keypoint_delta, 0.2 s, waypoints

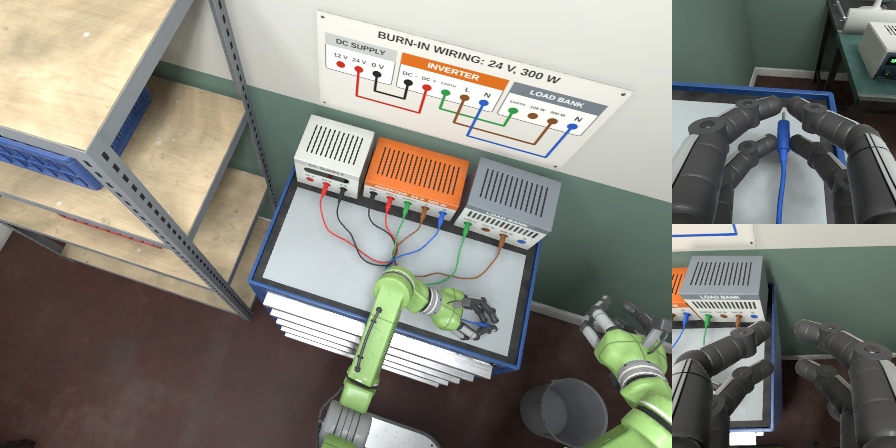R 493 820 150, 24 64 73, 95 -1 -31, 18, tips 18 -17 147, 18 17 147, -18 17 147, -18 -17 147. L 354 1077 171, 88 43 -23, -25 0 -97, 3, tips 18 9 147, 18 -9 147, -18 -12 148, -18 12 148. Base. Camera 1141, 1 93 36, 100 -1 0

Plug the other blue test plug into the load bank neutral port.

R500500501505501498496501500i500500500m500500500r500500500 L500500501502500504499500495t500500500i500500500m500506498r500493497 B500500500
